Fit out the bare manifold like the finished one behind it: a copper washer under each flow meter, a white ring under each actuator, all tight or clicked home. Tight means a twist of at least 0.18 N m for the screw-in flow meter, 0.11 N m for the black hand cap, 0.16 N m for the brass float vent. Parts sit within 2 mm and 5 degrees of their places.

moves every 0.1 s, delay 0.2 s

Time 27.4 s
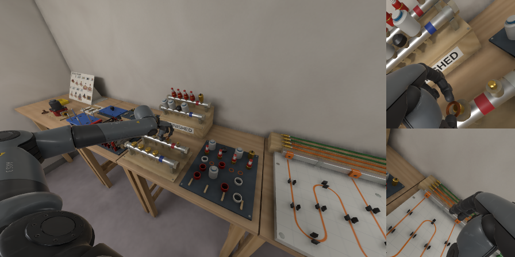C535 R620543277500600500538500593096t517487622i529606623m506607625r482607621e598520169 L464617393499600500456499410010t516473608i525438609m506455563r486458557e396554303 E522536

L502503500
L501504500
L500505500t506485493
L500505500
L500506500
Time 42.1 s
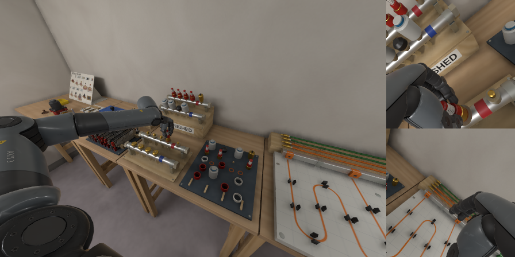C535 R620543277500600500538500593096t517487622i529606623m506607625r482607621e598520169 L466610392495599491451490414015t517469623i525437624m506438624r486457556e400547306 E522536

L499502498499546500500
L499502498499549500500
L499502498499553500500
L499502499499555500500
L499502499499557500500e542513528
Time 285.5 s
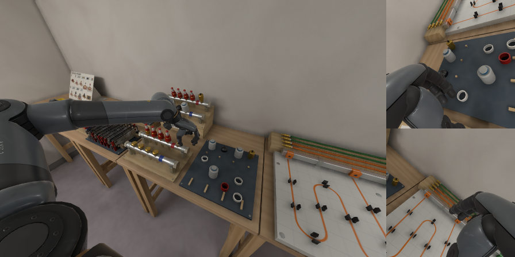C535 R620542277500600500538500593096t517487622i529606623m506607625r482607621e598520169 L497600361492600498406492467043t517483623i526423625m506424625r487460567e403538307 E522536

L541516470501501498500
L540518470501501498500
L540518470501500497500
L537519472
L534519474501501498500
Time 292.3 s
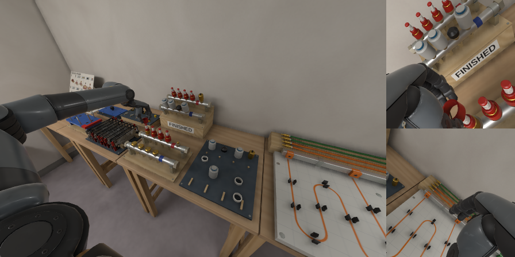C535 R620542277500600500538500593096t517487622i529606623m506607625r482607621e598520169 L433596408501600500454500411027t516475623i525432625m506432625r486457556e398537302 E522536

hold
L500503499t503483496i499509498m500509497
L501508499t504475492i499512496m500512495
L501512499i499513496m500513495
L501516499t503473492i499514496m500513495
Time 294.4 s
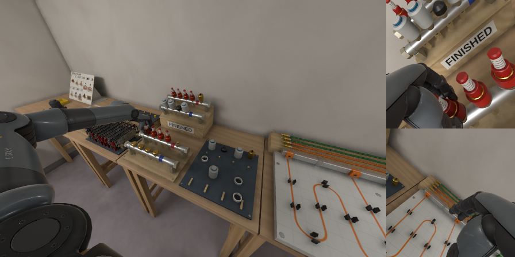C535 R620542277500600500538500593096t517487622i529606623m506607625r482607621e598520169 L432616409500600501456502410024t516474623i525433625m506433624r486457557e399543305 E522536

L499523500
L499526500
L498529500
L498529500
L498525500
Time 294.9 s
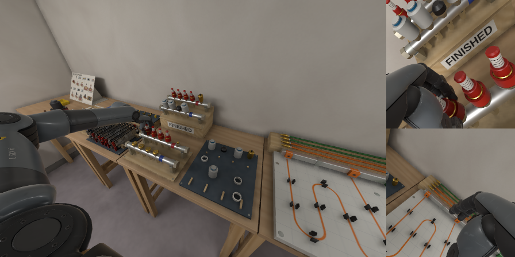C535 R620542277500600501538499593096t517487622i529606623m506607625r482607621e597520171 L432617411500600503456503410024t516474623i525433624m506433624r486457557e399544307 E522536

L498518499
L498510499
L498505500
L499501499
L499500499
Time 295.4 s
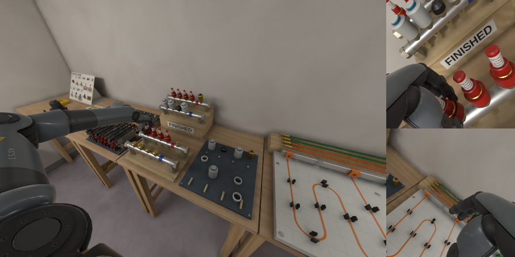C535 R620542277500600500538500593096t517487622i529606623m506607625r482607621e598520170 L432617410500600502456502410024t516475623i525434624m506434624r486457557e398544305 E522536

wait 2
L500500500t505462485i498519494m500518493r500500499
Lt501486497i499507499m500507498r500500499
L501500500t500501500i500499500m500499500r500500501
Lt500501500i500499500r500500501
Lt500501500i500498500m500498500
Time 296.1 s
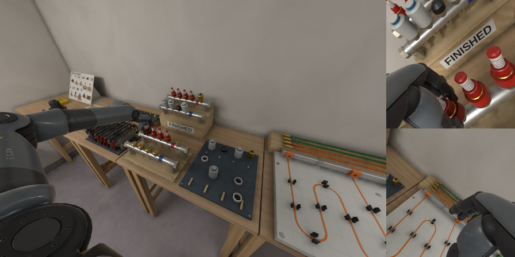C535 R620542277500600500538500593096t517487622i529606623m506607625r482607621e598520169 L432616409500600501456501410026t516476624i525433625m506433624r486457556e399543304 E522536

Lt500501500i500498500m500498500
Lt500506499i501495500m500495500r500501501
Li501492499m500492500r500501504
Lt501503500i501494500r500501505
L500498500i500497500m500497500r500501505
L500493500i500501500m500501500r500501505
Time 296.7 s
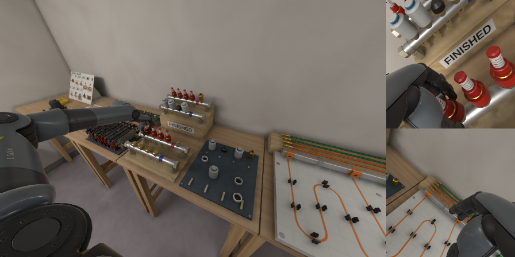C535 R620542277500600500538500593096t517487622i529606623m506607625r482607621e598520169 L433617409499600500456500410038t516482623i526427624m506427624r487458559e399543305 E522536

L500486500r500501504e500492498
L501478500i500501500r500501503
L504471499
L513470497
L525471495499501500500
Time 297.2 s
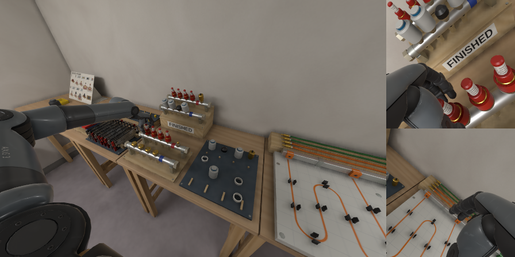C535 R620542277500600500538500593096t517487622i529606623m506607625r482607621e598520169 L433611409499600500456500410041t517482624i526425624m506425624r487459566e399541304 E522536

L537476493
L546482492499502500500
L551488491499502500500
L553492490499502500500
L553495490499502501500
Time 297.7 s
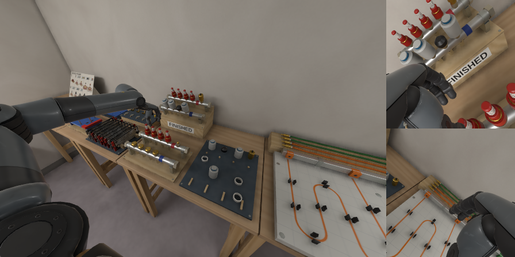C535 R620542277500600500538500593096t517487622i529606623m506607625r482607621e598520169 L448597406499600499454499411041t517482624i526425624m506425624r487460567e400538304 E522536

L552498490499502501500e516500516
L553500490499502500500
L554501490499502500500
L553504490499502500500
L552504490500502500500
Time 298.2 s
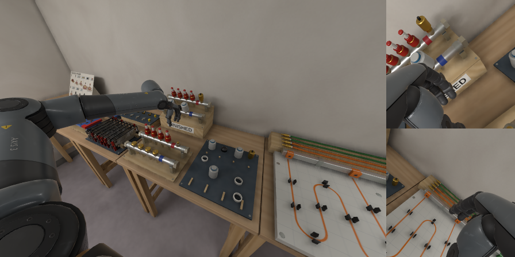C535 R620542277500600500538500593096t517487622i529606623m506607625r482607621e598520169 L478594400498600497451497413041t517482624i526425624m506425624r487460567e407538312 E522536

L552505490500502500500
L552506490499502500500e531504519
L553507489499502500500e532503517
L552507490500502501500e535504516
L553509490499502500500
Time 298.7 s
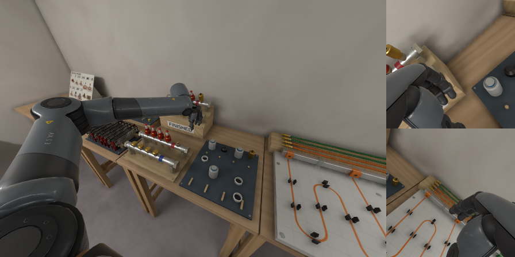C535 R620542277500600500538500593096t517487622i529606623m506607625r482607621e598520169 L507596394497600496448495415041t517482624i526425624m506425624r487460567e422542323 E522536

L552509490499502500500
L551510489
L552510490500502500500
L551511490500502500500e545508505
L552512490500502500500e546505501
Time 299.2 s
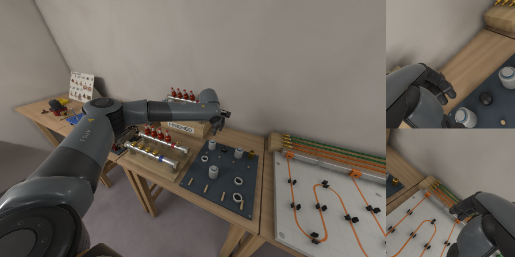C535 R620542277500600500538500593096t517487622i529606623m506607625r482607621e598520169 L536601389496600494445493417041t517482624i526425624m506425624r487460567e443546330 E522536

L552513490500502500500
L551514490500502501500
L548515490500502500500
L545516491500502500500
L537515493500502500500
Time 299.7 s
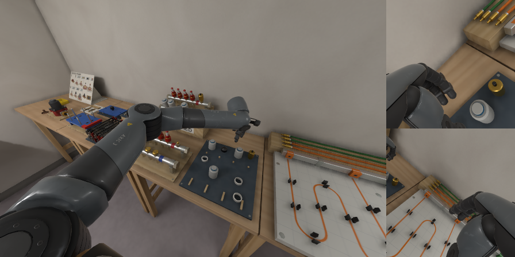C535 R620542277500600500538500593096t517487622i529606623m506607625r482607621e598520169 L565608383494600493442491419041t517482624i526425624m506425624r487460567e469551330 E522536

L529514494
L519512497500501500500
L511511498
L505506499
L501502500
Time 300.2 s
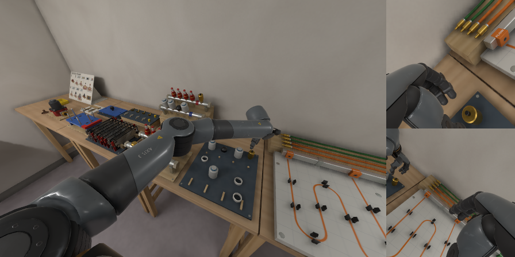C535 R620542277500600500538500593096t517487622i529606623m506607625r482607621e598520169 L583617380493599492440490421041t517482624i526425624m506425624r487460567e491558322 E522536

hold
hold
L499504500
L499509500
L499514499
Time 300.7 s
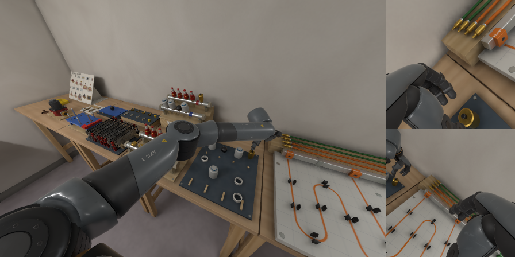C535 R620542277500600500538500593096t517487622i529606623m506607625r482607621e598520169 L585618379494599492440490421041t517482624i526425624m506425624r487460567e493559320 E522536

L499518499
L500519500
L500519500e503507495
L500515500e503504496
L500510500
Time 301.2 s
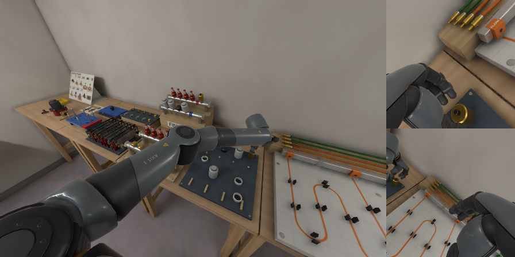C535 R620542277500600500538500593096t517487622i529606623m506607625r482607621e598520169 L584626379494599492440490421041t517482624i526425624m506425624r487460567e494563319 E522536

L500505499
hold
hold
Lt500495500i500504500m500504500
hold
Lt500495500i500504500m500504500
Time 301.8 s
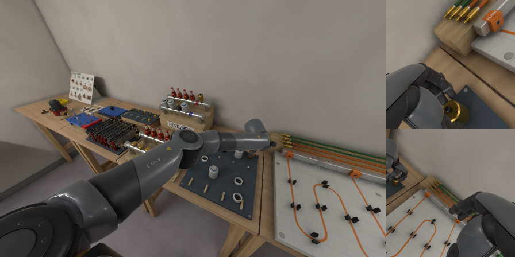C535 R620542277500600500538500593096t517487622i529606623m506607625r482607621e598520169 L584631379494599492440490421041t517482624i526425624m506425624r487460567e495565318 E522536

Lt500495500i500504500m500504500
Li500504500m500504500
Lt500501500i500504500m500504500
Li500499500m500504500
Li500499500m500504500
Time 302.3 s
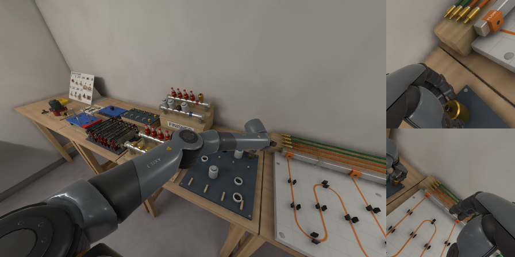C535 R620542277500600500538500593096t517487622i529606623m506607625r482607621e598520169 L584631379494599492440490421028t517476624i526431624m506431624r487460567e495565318 E522536

Lm500505500
Lm500502500
Lt500491498i500503499m500501499r500500499
Lt501485497i500505499m500503498r500500497
Lt501484497i500506499m500505498
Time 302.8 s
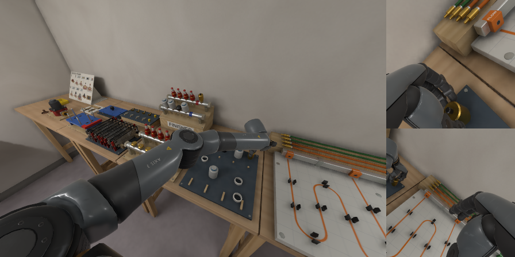C535 R620542277500600500538500593096t517487622i529606623m506607625r482607621e598520169 L584631379494599492440490421029t517479624i526431625m506436625r487460567e495565318 E522536

L500494500t501487497m500507497r500500497
L500487500i500506499m500508497r500500497
L498478501t500489498r500500497
L496473500r500500497
L486469501500497499500t501487497m500509497r500500497
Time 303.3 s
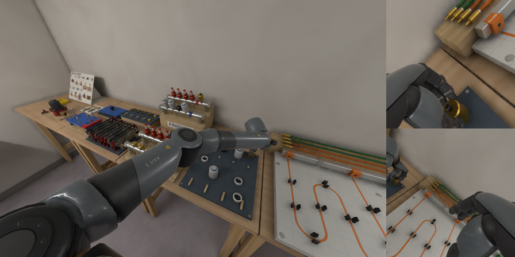C535 R620542277500600500538500593096t517487622i529606623m506607625r482607621e598520169 L584628379494599492440490421024t517474623i525432624m506434625r487460563e494563319 E522536

L475469501499494499500t501484496i499507498
L463472503499490500500t501483495m500510496r500499498e458479519
L455475503499488501500i499508498r500499498e456479516
L451479503499487501500e452483512
L450483503500487500500r500499499e455487509
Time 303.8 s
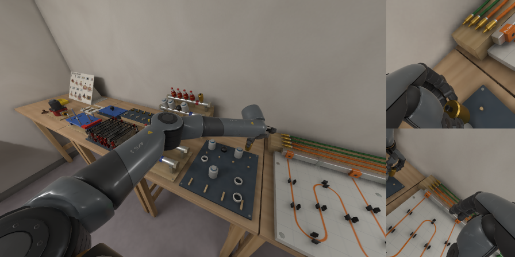C535 R620542277500600500538500593096t517487622i529606623m506607625r482607621e598520169 L574613380495600492447491416024t517474623i525433624m506435625r487459559e479553327 E522536

L448487503500486500500e455487505
L448487504499486500500
L447490504499486501500
L447491503499487501500
L448493503499487501500
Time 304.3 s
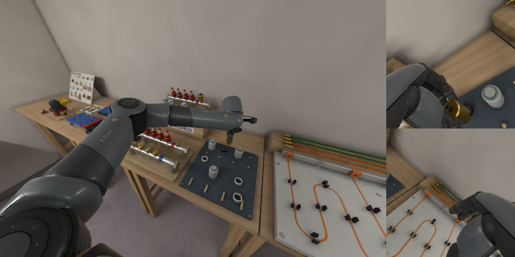C535 R620542277500600500538500593096t517487622i529606623m506607625r482607621e598520169 L547604382498600491469491405024t517474623i525433624m506435625r487458557e454546331 E522536

L447494503499486500500
L447496503499486500500e464490489
L447497504500487501500
L447497504500487501500
L448499503499486501500
